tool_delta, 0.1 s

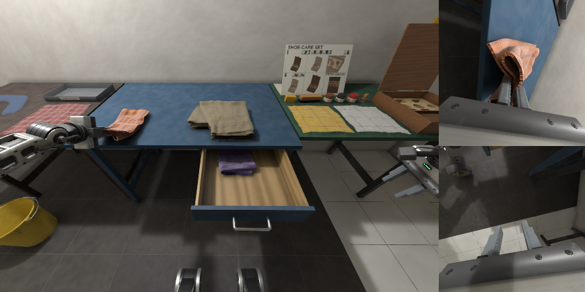R 512 383 217, 0 100 9, 0 -9 100, 40. L -472 388 475, 0 59 81, 0 -81 59, 7. Base. Head 0 45. Camera 1245, 0 71 71, 100 0 0

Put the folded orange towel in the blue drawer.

R500500500 L500522493507500500497 B500500500 E500500
